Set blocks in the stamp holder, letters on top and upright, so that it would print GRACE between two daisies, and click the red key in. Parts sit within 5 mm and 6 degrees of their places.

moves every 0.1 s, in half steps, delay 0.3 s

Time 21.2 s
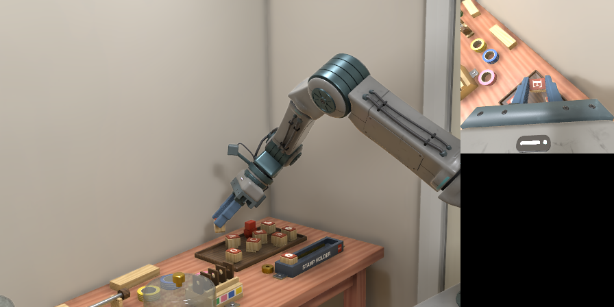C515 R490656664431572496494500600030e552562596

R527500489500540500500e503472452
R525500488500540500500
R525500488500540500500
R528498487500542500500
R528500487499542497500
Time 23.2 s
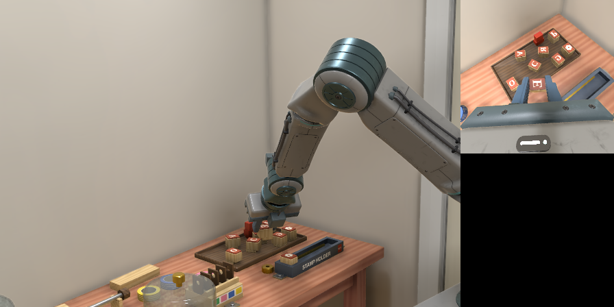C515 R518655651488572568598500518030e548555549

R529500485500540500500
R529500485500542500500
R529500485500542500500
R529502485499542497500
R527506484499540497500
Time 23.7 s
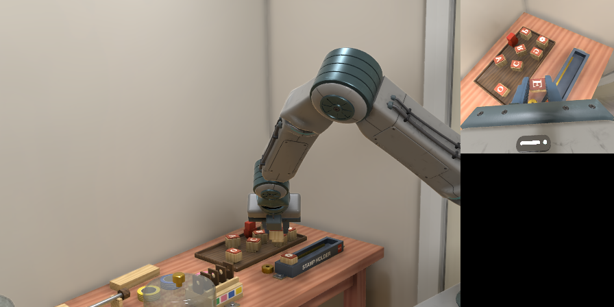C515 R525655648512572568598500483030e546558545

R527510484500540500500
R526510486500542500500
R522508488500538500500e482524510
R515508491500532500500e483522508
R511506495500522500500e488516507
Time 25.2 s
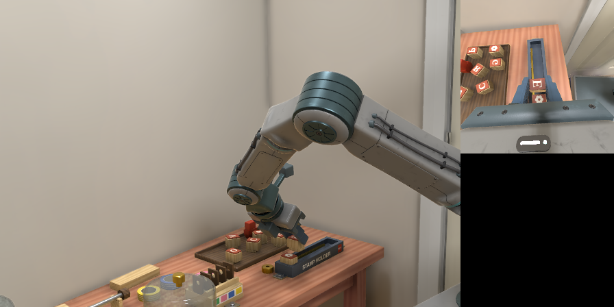C515 R535660643547572551574499433030e538567548

R499514497
R499514497
R498512496
R498510499
R498506499
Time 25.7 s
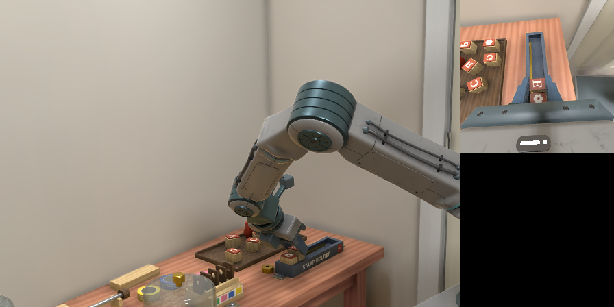C515 R535665642547572552574500433030e537570548

hold
hold
R500502500500500500511
hold
hold
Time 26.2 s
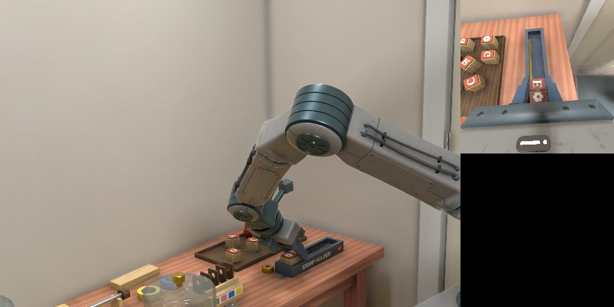C515 R535667642547571551574500433030e536571548

hold
R500494500
R500486500
R500478500
R499472502
R494470506499496502500
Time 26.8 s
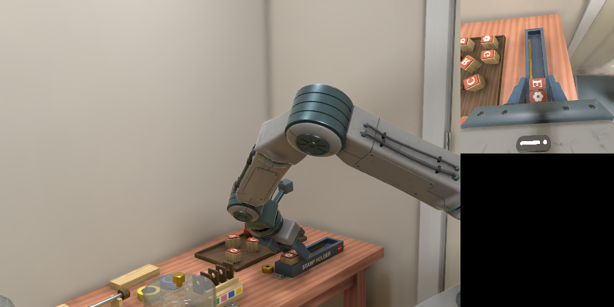C515 R535666642547571551574499433041e536571548

R486470515498490503500
R471472529496484502500e510482514
R456478545495478504500e505490529
R442490560494474506500e501496546
R434500567492472504500e498504558
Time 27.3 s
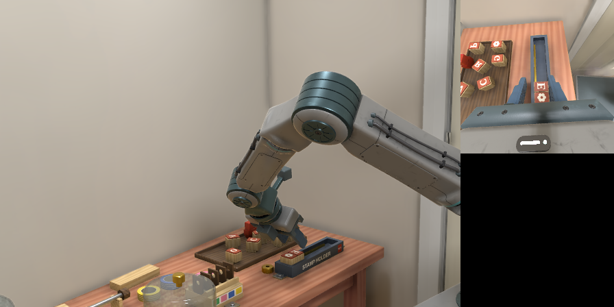C515 R532659645543573553578500437041e540565550

R434508567492472504500
R437514564492472504500
R447512551494474506500
R460510539495478504500
R476506522496486502500
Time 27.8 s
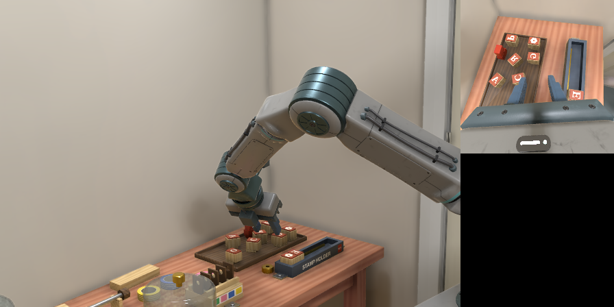C515 R516659660528578556590499457041e539567564

hold
hold
hold
hold
R503514507500498500500
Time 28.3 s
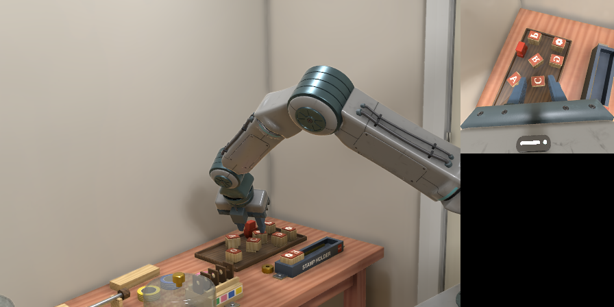C515 R511661666521580557594499467041e539567570

R506528513
R506536513
R501534506
R500526500
R500520500
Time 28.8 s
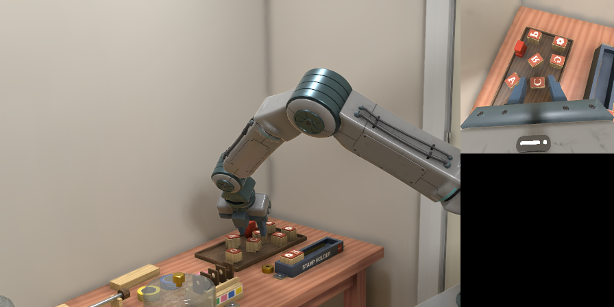C515 R511665668520580557595499467041e538570572

R502510501
hold
hold
hold
R500500500500500500460
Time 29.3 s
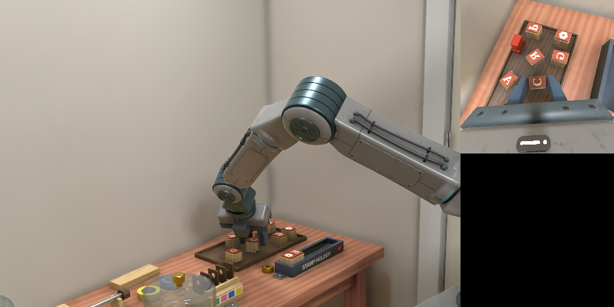C515 R511669668520580557595499468041e537572573

hold
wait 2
R500494500
R500484500
R500470500
R500460500
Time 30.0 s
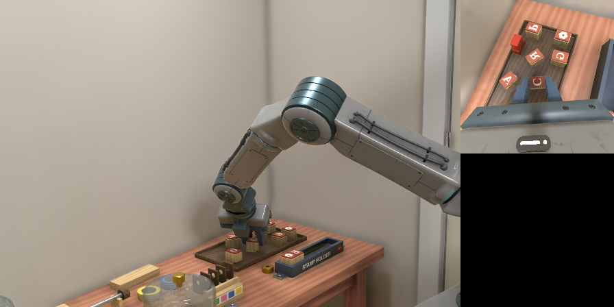C515 R511669668520580557595499468030e537572573

R502456501500506500500e508482491
R503458499500516500500
R505462496500526500500
R507470493500534500500
R511478490500540500500
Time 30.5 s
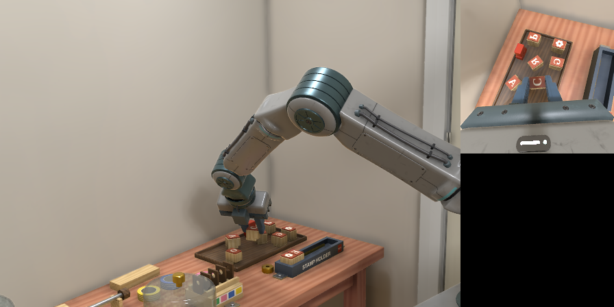C515 R512660668523580556593500463030e539568571

R513490492500542500500
R514498490500542500500
R514500490500542500500
R514500490500542500500
R513500492498542499500
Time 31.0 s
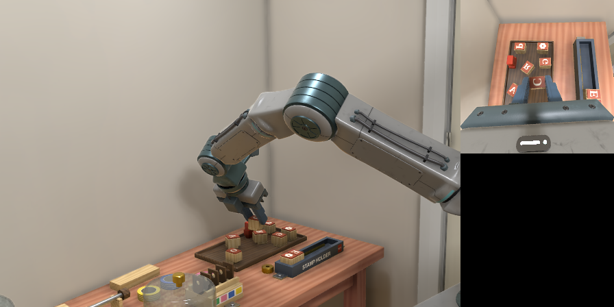C515 R514655666539580546576500435030e537572573

R514500490498542499500
R512500489500542500500e492532523
R512500489500542500500
R511500490500540500500
R513500492500542500500
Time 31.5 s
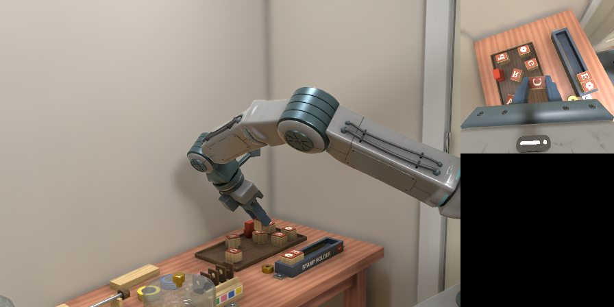C515 R517655663553580528547500412030e535579579

R514500490500542500500
R512500489500542500500
R512500489498540499500
R512500489498542499500
R512502489500542500500
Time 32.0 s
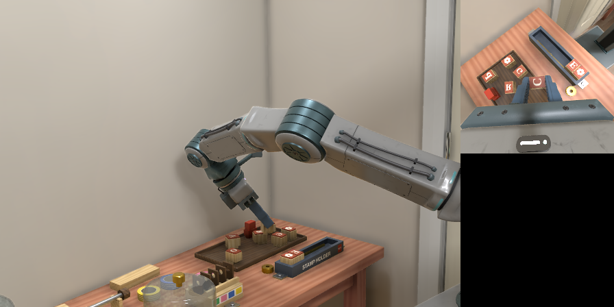C515 R520655660560580508512500401030e535585587

R511500490500542500500
R512498489500542500500
R512500489500542500500e508510524
R510500488499542502500e507508522
R509500489499542502500
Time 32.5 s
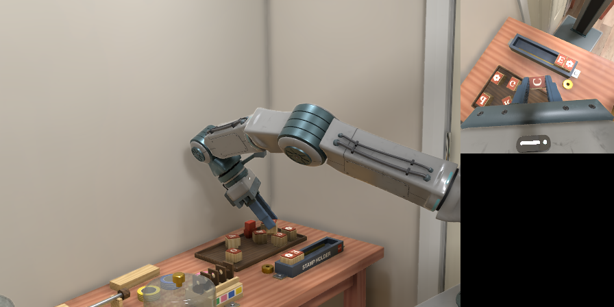C515 R523655658559580486476501403030e537588595

R511500490500542500500
R511500490500540500500
R512500489500540500500
R511500490500542500500
R511500490498542499500
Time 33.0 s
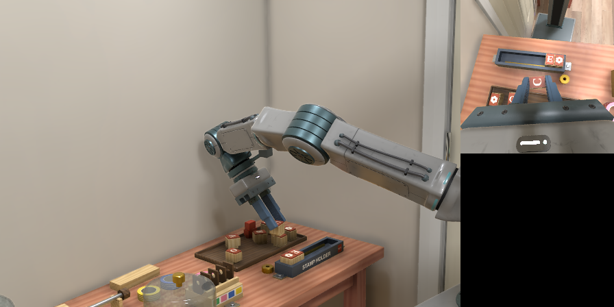C515 R526656655550580466443501418030e539589601

R509500489500542500500
R509498489499542502500
R511498490499542502500e509484501
R511500490500542500500
R509502489500540500500
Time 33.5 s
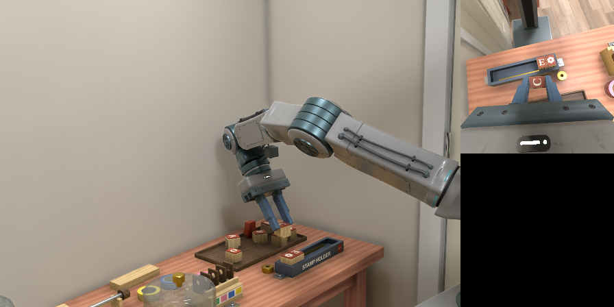C515 R528656652534580450417500444030e543586604

R509498489500540500500
R510498492500542500500
R510500492500542500500
R509500489500542500500
R511500490500542500500e507478490
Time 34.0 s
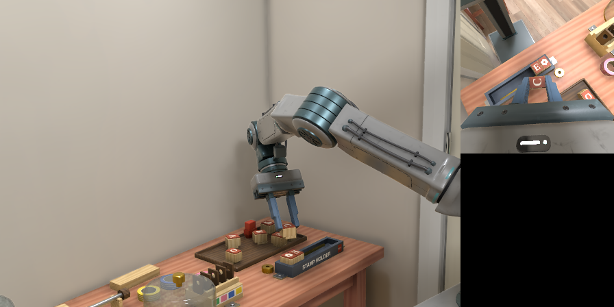C515 R531656650514580442403500477030e545581604

R508498491500540500500e505480489
R510500492500540500500e505478489
R510500492500540500500e508476488
R513500492500542500500e509474487
R510502492500542500500e507476486
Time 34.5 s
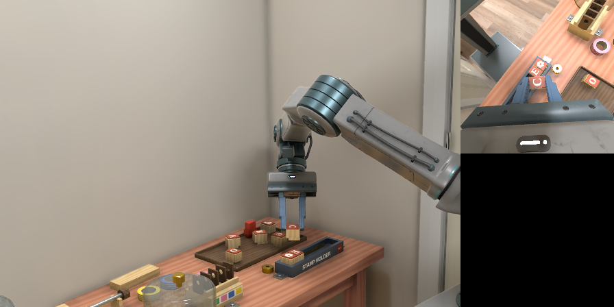C515 R533656647492580441401500513030e547575601

R510504492500542500500
R510508492500542500500
R510510492500542500500
R509508494501538498500
R505506496499530497500
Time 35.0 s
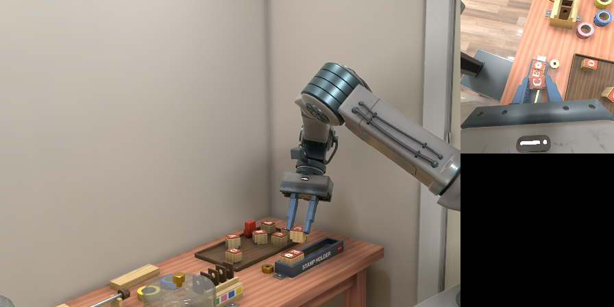C515 R536657645471580448413500549030e549569598

R502504497500520500500e497496491
R501502498500510500500
hold
hold
hold
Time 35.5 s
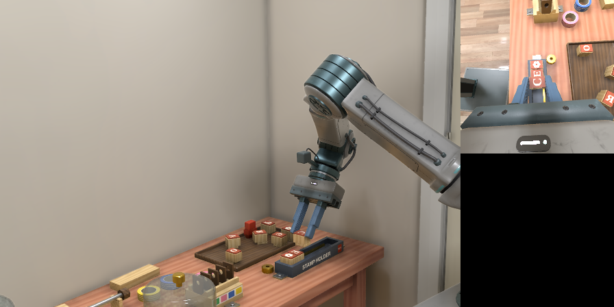C515 R537658644460580456426500567030e549566595

R502510501
R502518504
R501528503
R500530500
R501526496
R501518496
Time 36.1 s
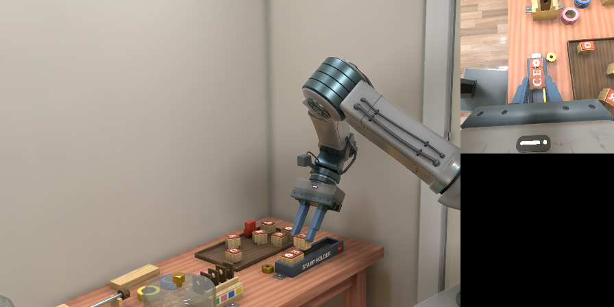C515 R537661645460580456426500568030e548568597

R499512497
R499512497
R498512499
R498510499
R499506502
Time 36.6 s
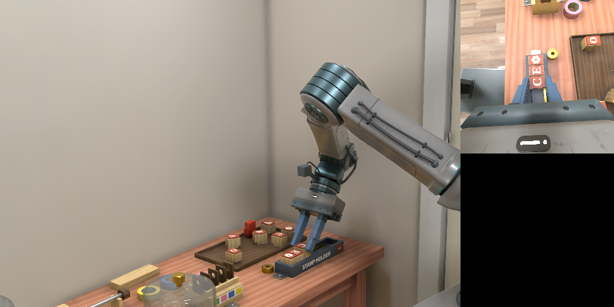C515 R537666644460580456426500568030e547570598

hold
hold
hold
R500502500500500500511
hold
hold
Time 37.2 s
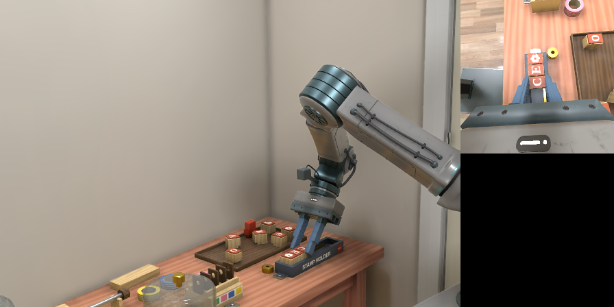C515 R537667644460580456426500567030e547571598

hold
R500494500
R500488500
R500478500
R501472498e503488488
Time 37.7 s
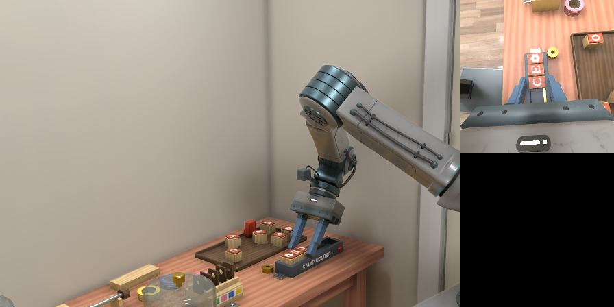C515 R537668644460580456426500567041e547571598

R497468501501506498500
R493470503504514498500
R487472508505522496500
R484478513507530493500
R477486516507536490500
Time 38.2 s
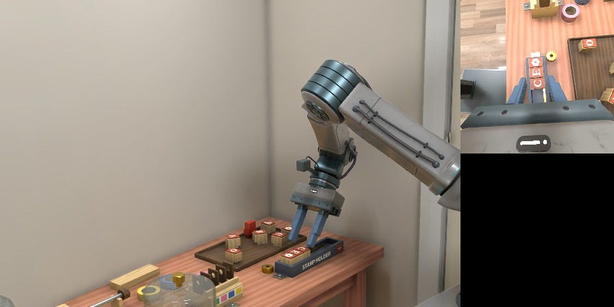C515 R536661644459581458429500571041e548567595

R475494520507538490500e486494462
R474498521507538490500e483502467
R474502521507538490500e483504467
R472500520504538491500e486502467
R474500519504538491500e485506468
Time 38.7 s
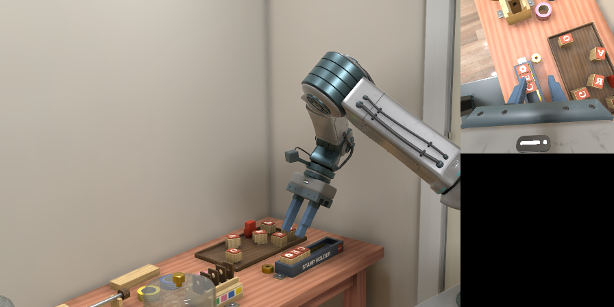C515 R531658649456586476453500588041e546564587

R472500520503538492500e484508470
R474500519503538492500
R475502520503540492500
R474502521502540494500
R474500521501540496500
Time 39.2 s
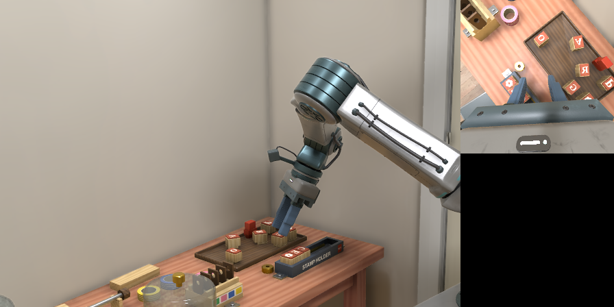C515 R524658654458590493485500599041e543565579

R475500520499538494500e483518479
R474500519501538496500e481522478
R474500519499538497500e483522479
R475500520500540500500e484520480
R477500521500540500500
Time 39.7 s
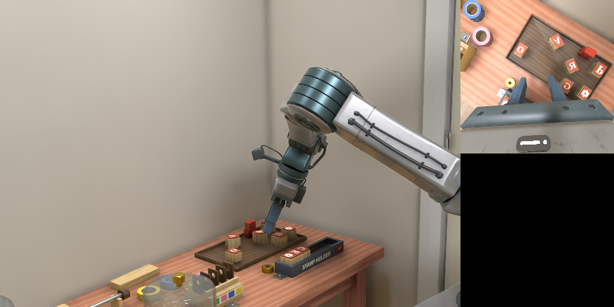C515 R518658659463592508519499598041e539569573

R475500520502540501500
R475500520502540501500
R472500520501540503500
R474500519502538504500e482530483
R475500520503538502500
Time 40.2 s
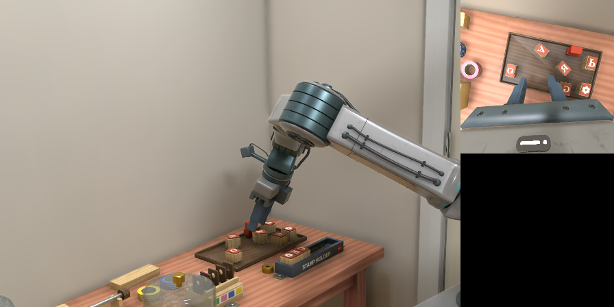C515 R511658664467592521552499586041e535574569

R475500520505538503500
R472502520504540505500
R477506521505540503500
R475510520507540504500
R476512518507538504500e481550485
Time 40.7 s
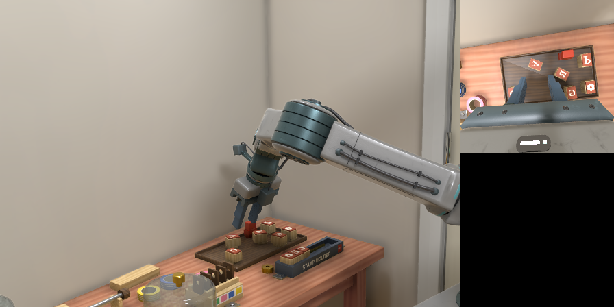C515 R505658669474591533577499564041e531581565

R481510514507534504500
R488508511506530502500
R493506507503520502500
R498502503502510501500
hold
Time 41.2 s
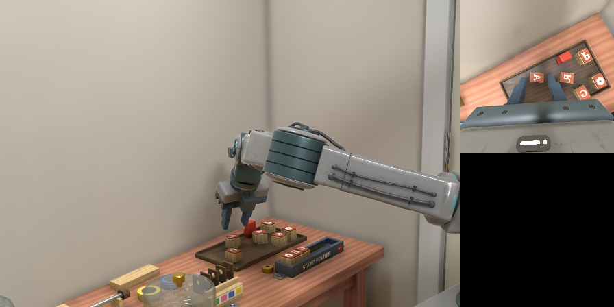C515 R499660673483588545593499537041e527592562

hold
hold
R498514503
R498528506
R498538506
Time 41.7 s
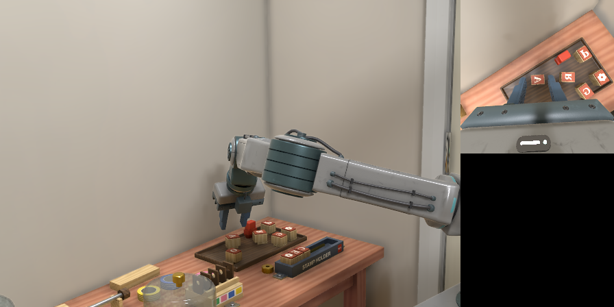C515 R499660673485587546595499532041e527593561

R499534504
R502528501
R502520501
R502510501
hold
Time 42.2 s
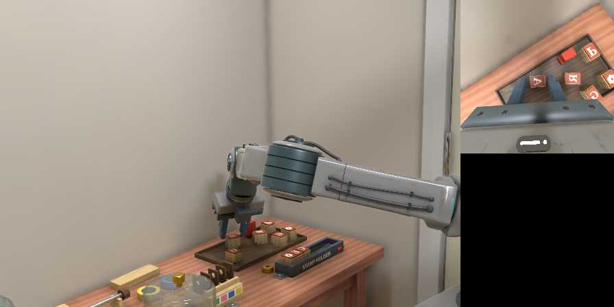C515 R499668674485587546595499533041e526597563

hold
hold
R500500500500500500460
hold
hold
hold
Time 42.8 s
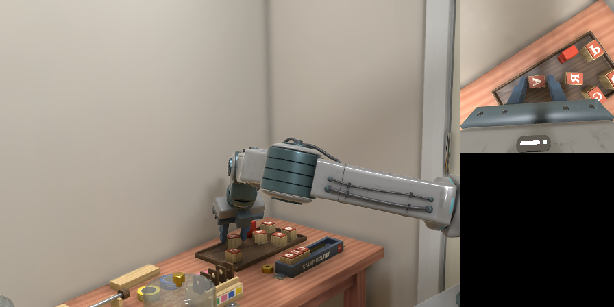C515 R499669674485587546595499532038e526597564

R500494500
R500482500e501498496
R500470500
R500462500
R501458498500496500500
R507456497500486500500
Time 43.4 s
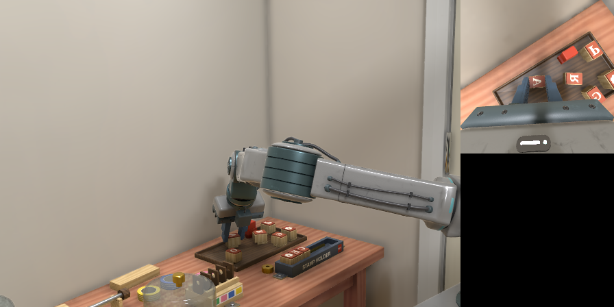C515 R499667674485587546595499533030e526597563

R514460493500474500500
R521466490500466500500e518446502
R526478486500460500500e518450505
R528490483500458500500
R531498482500458500500
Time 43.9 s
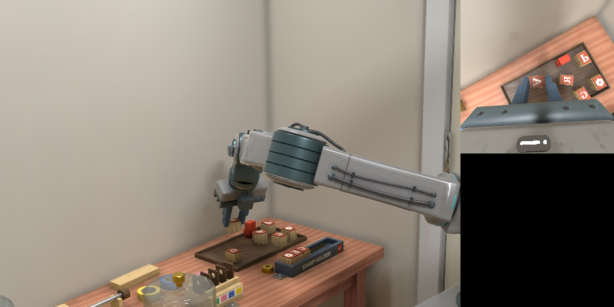C515 R500657673479587544590499544030e529586563

R531500482498458499500
R531500482498458499500
R531500482500458500500e517472521
R532500480500458500500
R531500482500458500500
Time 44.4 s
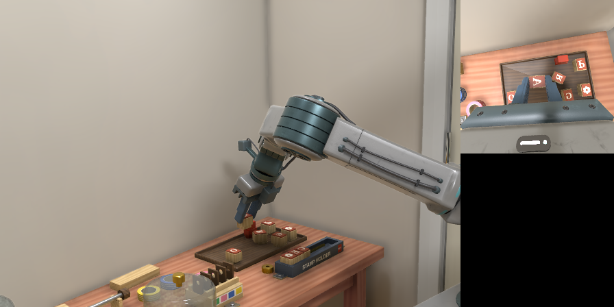C515 R508656669465588534569499573030e534575567

R531498482500458500500
R532500480498458499500
R531500482498458499500e513488528
R533502483500460500500e510492528
R531500482500460500500e511492527
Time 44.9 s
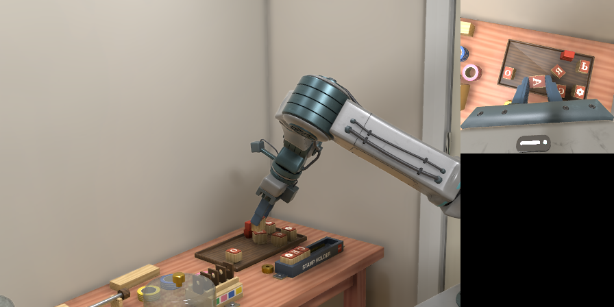C515 R516656664456588519538499592030e539569573

R532498480500458500500e515490529
R532500480500458500500e515492529
R531500482500458500500e513494528
R531500482498458499500e513496528
R531500482498458499500e511498527
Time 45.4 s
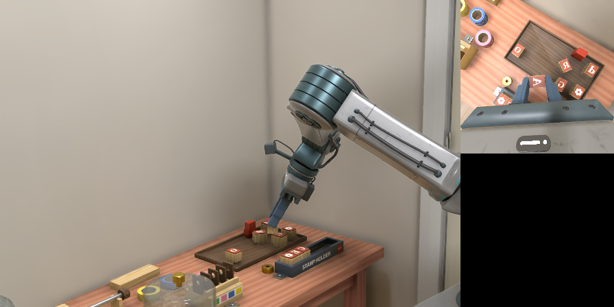C515 R523656659452588502503499600030e542567580

R534500481500460500500e510498525
R534500481500460500500e509498523
R534502481500458500500e509500523
R532506480500458500500e507504522
R531508482500458500500
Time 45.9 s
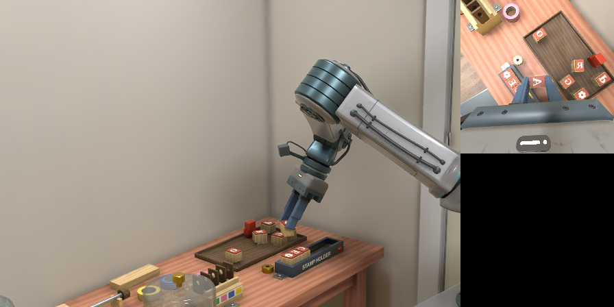C515 R531656655455588485467500595030e545566586

R530510484500458500500
R525510488498462499500
R519508489498470499500
R512504493500480500500
R505502496500490500500
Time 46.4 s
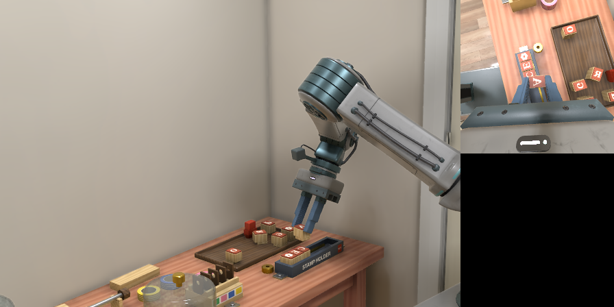C515 R539658650463588469435500576030e546567591

R500500500500496500500
R500500500
hold
hold
hold
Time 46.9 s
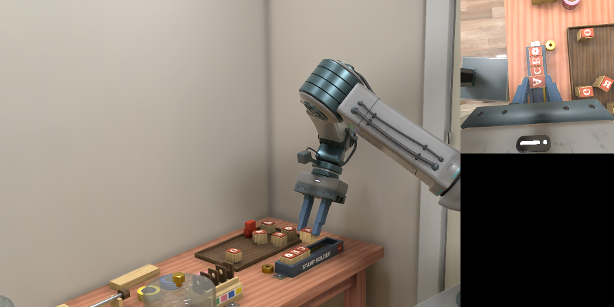C515 R541658649468588464426500567030e547567592

R500508500
R501518503e492514504
R502528501e488522507
R500530500
R499526497
